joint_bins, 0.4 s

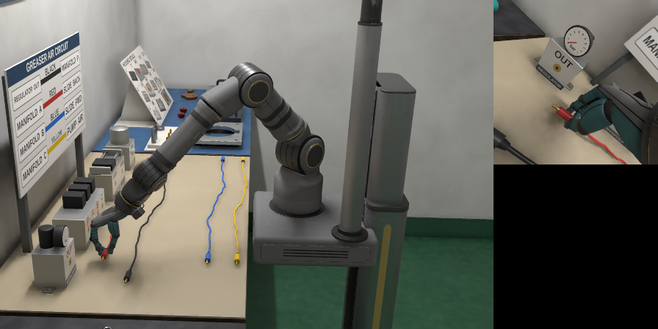R joints -42 34 -15 103 -41 14 73, 529 221 854, 1 6 -100, 100 -5 1, 6, tips 12 28 105, 20 48 106, 4 47 105. Torso joints 519. Base. Camera 192 1479 1558, 0 -94 -35, -100 -1 3

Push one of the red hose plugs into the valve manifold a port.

101 105 107 145 135 170 170 0 128 128 128 128 128 128 128 128 128 128 128 128 128
